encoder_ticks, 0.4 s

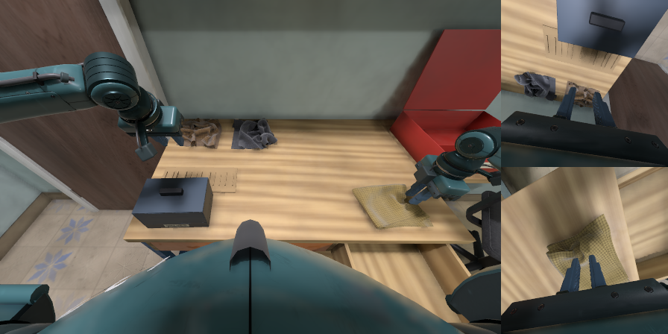R joints 21 79 -29 98 79 -84 -66, 385 -481 841, 0 0 -100, -98 18 0, 18. L joints 101 55 -96 123 73 -80 70, 464 204 987, 43 1 -90, -1 100 0, 32. Torso joints 366. Base. Head 0 49. Camera 107 0 1291, 66 0 -75, 0 -100 0
2284,2947,1721,3166,2945,1094,1295,18,3200,2674,955,3443,2883,1137,2844,32,366,0,0,2048,2047,2603

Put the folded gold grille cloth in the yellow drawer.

2288,2947,1718,3160,2947,1093,1177,15,3200,2674,955,3443,2883,1137,2844,32,366,0,0,2048,2048,2602
